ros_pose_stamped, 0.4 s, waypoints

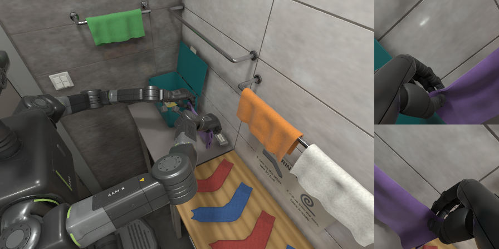R 631 64 1023, 24 5 -97, 94 22 24, 3, tips 17 41 122, 21 58 125, 4 59 125, -12 54 122, -27 56 109. L 629 249 1023, 50 -5 -87, -86 9 -50, 2, tips 16 -40 123, 21 -58 126, 4 -57 125, -13 -52 122, -28 -54 109. Base. Camera 250 -476 1755, 30 61 -73, 90 -44 0
right_pose: {position: {x: 0.6308, y: 0.0641, z: 1.0233}, orientation: {x: 0.616, y: 0.778, z: 0.096, w: 0.077}}
right_gripper: {position: 0.0028}
right_thumb: {thumb_x: 0.0171, thumb_y: 0.0405, thumb_z: 0.1224}
right_index: {index_x: 0.0210, index_y: 0.0579, index_z: 0.1247}
right_middle: {middle_x: 0.0037, middle_y: 0.0588, middle_z: 0.1248}
right_ring: {ring_x: -0.0125, ring_y: 0.0539, ring_z: 0.1219}
right_little: {little_x: -0.0274, little_y: 0.0562, little_z: 0.1093}
left_pose: {position: {x: 0.6292, y: 0.2495, z: 1.0227}, orientation: {x: -0.646, y: 0.718, z: -0.193, w: 0.174}}
left_gripper: {position: 0.0024}
left_thumb: {thumb_x: 0.0159, thumb_y: -0.0401, thumb_z: 0.1232}
left_index: {index_x: 0.0215, index_y: -0.0581, index_z: 0.1255}
left_middle: {middle_x: 0.0039, middle_y: -0.0569, middle_z: 0.1247}
left_ring: {ring_x: -0.0126, ring_y: -0.0524, ring_z: 0.1219}
left_little: {little_x: -0.0276, little_y: -0.0542, little_z: 0.1089}
base: {forward: 0.0000, left: 0.0000, turn_left: 0.000}

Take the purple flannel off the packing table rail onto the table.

right_pose: {position: {x: 0.6481, y: 0.0640, z: 0.9800}, orientation: {x: 0.616, y: 0.779, z: 0.090, w: 0.074}}
right_gripper: {position: 0.0002}
right_thumb: {thumb_x: 0.0169, thumb_y: 0.0539, thumb_z: 0.1171}
right_index: {index_x: 0.0205, index_y: 0.0484, index_z: 0.1215}
right_middle: {middle_x: 0.0037, middle_y: 0.0548, middle_z: 0.1225}
right_ring: {ring_x: -0.0125, ring_y: 0.0538, ring_z: 0.1219}
right_little: {little_x: -0.0274, little_y: 0.0552, little_z: 0.1093}
left_pose: {position: {x: 0.6460, y: 0.2490, z: 0.9785}, orientation: {x: -0.647, y: 0.718, z: -0.192, w: 0.172}}
left_gripper: {position: 0.0004}
left_thumb: {thumb_x: 0.0170, thumb_y: -0.0569, thumb_z: 0.1163}
left_index: {index_x: 0.0205, index_y: -0.0461, index_z: 0.1215}
left_middle: {middle_x: 0.0048, middle_y: -0.0519, middle_z: 0.1235}
left_ring: {ring_x: -0.0126, ring_y: -0.0513, ring_z: 0.1220}
left_little: {little_x: -0.0276, little_y: -0.0532, little_z: 0.1089}
